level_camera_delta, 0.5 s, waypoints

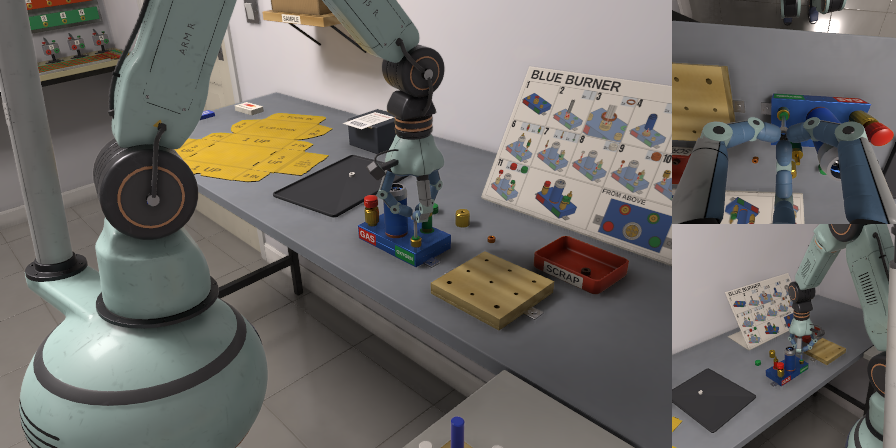R 95 459 879, -1 100 0, -21 0 98, 8, tips 0 -13 132, 11 6 132, -10 6 132. Base. Camera 1404, -4 46 88, 100 9 0

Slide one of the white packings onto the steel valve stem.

R500506500500500500492t500503498i496498497m504498498
